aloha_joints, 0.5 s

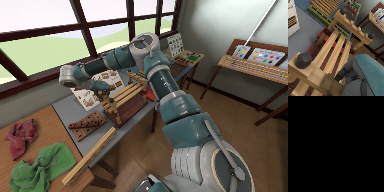R joints 109 26 -119 86 85 -100 139, 592 -168 253, 1 0 -100, 11 -99 0, 13, tips 15 27 124, 15 67 125, 6 43 65, -10 41 58, -21 40 52. Torso joints 726. Base. Camera 115 -58 670, 53 -48 -70, -67 -74 0
[1.910, 0.445, -2.074, 1.496, 1.478, -1.738, 2.419, 0.14, 0.015, 0.027, 0.124, 0.015, 0.067, 0.125, 0.006, 0.043, 0.065, -0.010, 0.041, 0.058, -0.021, 0.040, 0.052, 0.726, 0.000, 0.000, 0.000]

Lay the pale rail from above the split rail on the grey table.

[1.931, 0.448, -2.062, 1.493, 1.489, -1.759, 2.403, 0.00, 0.016, 0.041, 0.121, 0.017, 0.053, 0.121, 0.006, 0.045, 0.063, -0.011, 0.043, 0.056, -0.022, 0.041, 0.051, 0.726, 0.000, 0.000, 0.000]
